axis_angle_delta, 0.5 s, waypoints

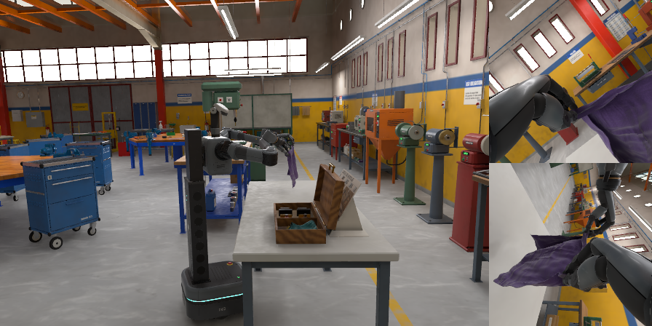R 559 -58 1100, 61 -20 -76, 49 85 17, 0, tips 17 40 124, 24 51 125, 6 48 124, -14 42 56. L 667 109 1141, 53 -29 -80, -70 38 -60, 0, tips 17 -43 122, 24 -58 125, 6 -53 123, -14 -43 56. Base. Camera -480 -2454 1429, 28 95 -15, 96 -29 -3

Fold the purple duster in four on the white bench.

right position: 2.9 -3.6 1.3; rotation: 0.68 0.64 -0.36 9.1; thumb: 0.4 2.9 -1.3; index: -0.1 -1.5 -0.6; middle: 0.0 -1.0 -0.6; ring: 0.0 0.0 0.0
left position: 1.4 0.7 -2.5; rotation: 0.45 0.88 0.16 4.8; thumb: 0.2 -2.0 -0.9; index: -0.1 1.4 -0.6; middle: 0.0 0.8 -0.4; ring: 0.0 0.0 0.0
base: 0.0 0.0 0.0
